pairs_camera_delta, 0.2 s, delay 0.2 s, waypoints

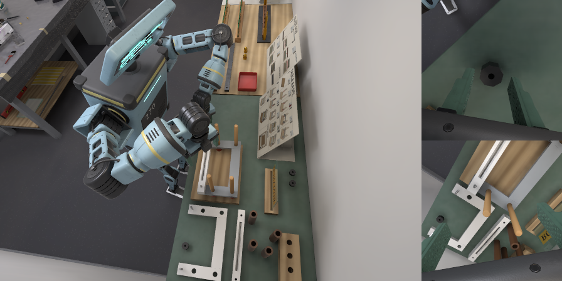R -28 45 813, 9 52 85, 76 -59 28, 110. L -25 -102 1289, 9 52 85, 87 -46 19, 44. Base. Camera 1084, -9 -52 -85

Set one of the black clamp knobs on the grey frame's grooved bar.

R: position x=-1 y=+0 z=+1 | L: position x=+2 y=+13 z=+21 rotation rx=-0.2 ry=+0.3 rz=-0.1 | base forward=+0 left=+0 turn_left=+0.0
